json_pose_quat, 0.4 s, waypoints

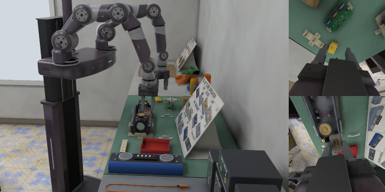R 440 -64 148, -1 1 -100, 94 35 -1, 37. L 345 390 105, 0 -1 -100, -57 -82 1, 60. Base. Camera 966 -1342 697, -37 87 -33, 92 40 1
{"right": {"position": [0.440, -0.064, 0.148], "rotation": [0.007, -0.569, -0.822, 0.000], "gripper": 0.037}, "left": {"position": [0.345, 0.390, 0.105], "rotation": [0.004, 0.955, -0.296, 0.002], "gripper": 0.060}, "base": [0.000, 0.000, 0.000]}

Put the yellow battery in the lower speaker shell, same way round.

{"right": {"position": [0.500, -0.148, 0.133], "rotation": [0.002, -0.570, -0.821, 0.001], "gripper": 0.000}, "left": {"position": [0.320, 0.432, 0.084], "rotation": [0.000, 0.920, -0.392, -0.002]}}
